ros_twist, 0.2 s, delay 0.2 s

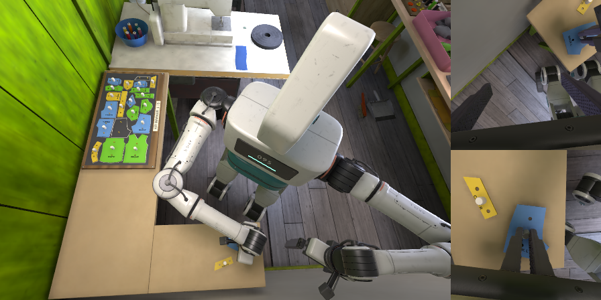R 362 92 26, 0 0 -100, -94 -33 0, 12. L 301 280 200, 0 0 -100, 0 -100 0, 128. Base. Camera 440 -27 958, -39 -14 -91, -51 86 9

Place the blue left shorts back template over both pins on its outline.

right_twist: {linear: {x: 0.002, y: -0.123, z: 0.101}, angular: {x: 0.01, y: -0.01, z: -0.21}}
right_gripper: {position: 0.009}
left_twist: {linear: {x: 0.000, y: 0.000, z: 0.000}, angular: {x: 0.00, y: 0.00, z: 0.00}}
left_gripper: {position: 0.128}
cmd_vel: {linear: {x: 0.000, y: 0.000}, angular: {z: 0.00}}
